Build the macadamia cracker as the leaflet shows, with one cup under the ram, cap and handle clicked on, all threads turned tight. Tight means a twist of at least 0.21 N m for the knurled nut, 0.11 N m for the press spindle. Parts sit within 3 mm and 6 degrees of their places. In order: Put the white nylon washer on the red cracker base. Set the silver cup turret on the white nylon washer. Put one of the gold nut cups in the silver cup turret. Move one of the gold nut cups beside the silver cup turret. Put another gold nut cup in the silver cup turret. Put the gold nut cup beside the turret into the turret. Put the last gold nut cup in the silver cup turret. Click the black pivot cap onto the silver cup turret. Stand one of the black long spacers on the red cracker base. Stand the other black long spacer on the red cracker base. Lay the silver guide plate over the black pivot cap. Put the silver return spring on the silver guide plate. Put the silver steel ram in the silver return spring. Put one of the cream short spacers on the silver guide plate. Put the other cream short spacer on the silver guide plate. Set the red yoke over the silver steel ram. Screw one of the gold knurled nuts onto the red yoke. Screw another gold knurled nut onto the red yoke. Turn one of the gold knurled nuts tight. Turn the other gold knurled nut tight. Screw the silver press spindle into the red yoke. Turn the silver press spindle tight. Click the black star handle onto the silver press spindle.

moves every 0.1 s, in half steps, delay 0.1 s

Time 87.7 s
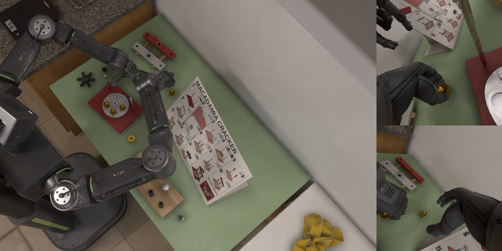C571 R491851412499600500562500579054t513506604i520573606m505573605r491534556l482532550e491795318 L469880419500600500403500525018t512480605i520447605m506449605r492466552l483467547e381807442

L429452449500458500500t502485496i499507498m499507497r500500498l500500498
L419462453500456500500t502484495i499508497m499508497r500500498
L413470461500456500500r499500498l500499498
L419484469500460500500r499499498
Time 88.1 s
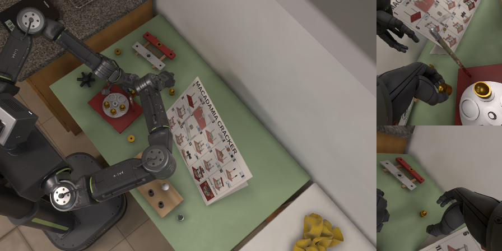C571 R491851411499600500562500579054t513506604i520573606m505573605r491534556l482532550e491795318 L458873412500600500400500502017t513479604i520447605m505450605r492466549l483467545e375797443

L436496478500466500500
L458508487498474501500
L477514493498482501500
L489514496498488501500
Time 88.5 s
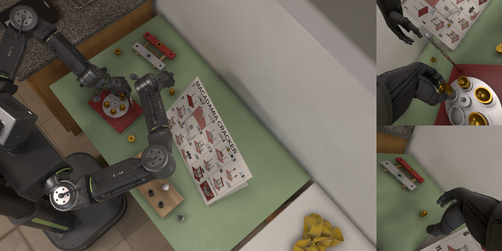C571 R491851411500600500562500579054t513506604i520573606m505573605r491534556l482532550e491795318 L449872409500600500401500484017t513478604i521447605m504451605r491466548l482466543e369798445

hold
hold
hold
hold
L496500501
